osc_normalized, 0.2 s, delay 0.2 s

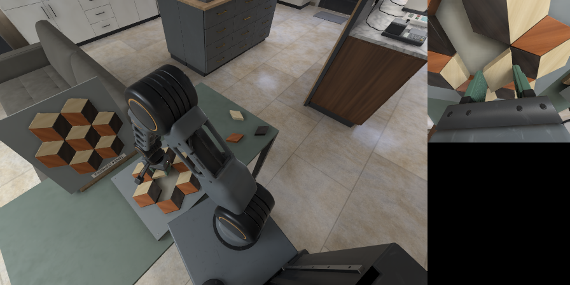R 416 134 902, 0 0 -100, 73 69 0, 51. Base. Camera 1 128 1600, 48 -31 -82, -54 -84 0

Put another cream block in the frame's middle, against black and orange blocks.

[0.006, 0.000, -0.043, 0.000, 0.000, 0.000, 0.00, 0.000, 0.000, 0.000]
